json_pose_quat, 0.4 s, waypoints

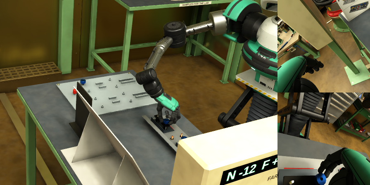R 485 -121 43, 0 1 -100, -76 65 1, 21, tips 15 28 124, 24 65 125, 6 63 125, -10 41 66, -21 39 60. L 353 481 229, 0 0 -100, -100 0 0, 96, tips 15 12 123, 21 -106 124, 4 -106 125, -13 -107 122, -28 -104 102. Base. Camera 1611 939 1018, -58 -65 -49, -78 62 11
{"right": {"position": [0.485, -0.121, 0.043], "rotation": [0.002, -0.416, 0.909, 0.007], "gripper": 0.021, "thumb": [0.015, 0.028, 0.124], "index": [0.024, 0.065, 0.125], "middle": [0.006, 0.063, 0.125], "ring": [-0.010, 0.041, 0.066], "little": [-0.021, 0.039, 0.060]}, "left": {"position": [0.353, 0.481, 0.229], "rotation": [0.001, 0.707, -0.707, 0.001], "gripper": 0.096, "thumb": [0.015, 0.012, 0.123], "index": [0.021, -0.106, 0.124], "middle": [0.004, -0.106, 0.125], "ring": [-0.013, -0.107, 0.122], "little": [-0.028, -0.104, 0.102]}, "base": [0.000, 0.000, 0.000]}

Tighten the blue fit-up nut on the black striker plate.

{"right": {"position": [0.485, -0.122, 0.042], "rotation": [0.000, -0.173, 0.985, -0.001], "gripper": 0.002, "thumb": [0.016, 0.043, 0.120], "index": [0.023, 0.059, 0.124], "middle": [0.006, 0.057, 0.123], "ring": [-0.010, 0.040, 0.061], "little": [-0.020, 0.040, 0.055]}, "left": {"position": [0.352, 0.481, 0.229]}}
